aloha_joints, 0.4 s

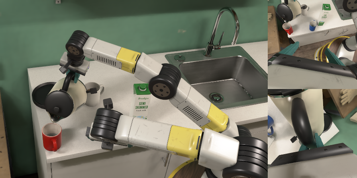R joints -17 53 -17 36 -12 80 88, 818 -120 1127, 26 -26 -93, 96 20 21, 23. L joints -47 -10 -58 101 16 79 94, 466 200 1248, 17 -53 -83, -95 -31 0, 110. Camera 151 921 2140, 26 -72 -65, -90 -43 11
[-0.827, -0.178, -1.010, 1.757, 0.282, 1.377, 1.640, 1.00, -0.304, 0.928, -0.299, 0.620, -0.217, 1.403, 1.538, 0.21]

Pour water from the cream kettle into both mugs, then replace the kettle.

[-0.827, -0.177, -1.011, 1.757, 0.283, 1.378, 1.640, 1.00, -0.193, 0.908, -0.237, 0.616, -0.066, 1.454, 1.652, 0.00]
